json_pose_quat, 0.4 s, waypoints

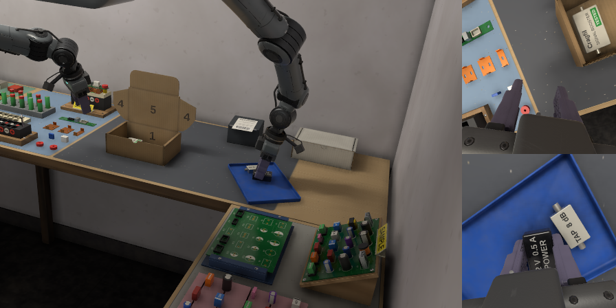R 404 -400 28, -2 23 -97, 98 18 2, 37. L 333 211 161, 38 0 -93, -53 -82 -21, 45. Base. Camera -976 -685 736, 87 25 -42, 31 -95 9
{"right": {"position": [0.404, -0.400, 0.028], "rotation": [0.084, -0.634, -0.764, -0.082], "gripper": 0.037}, "left": {"position": [0.333, 0.211, 0.161], "rotation": [0.057, -0.936, 0.296, -0.183], "gripper": 0.045}, "base": [0.000, 0.000, 0.000]}

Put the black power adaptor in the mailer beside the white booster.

{"right": {"position": [0.397, -0.397, 0.052], "rotation": [0.089, -0.638, -0.761, -0.075], "gripper": 0.028}, "left": {"position": [0.332, 0.212, 0.160], "rotation": [0.057, -0.936, 0.296, -0.182]}}
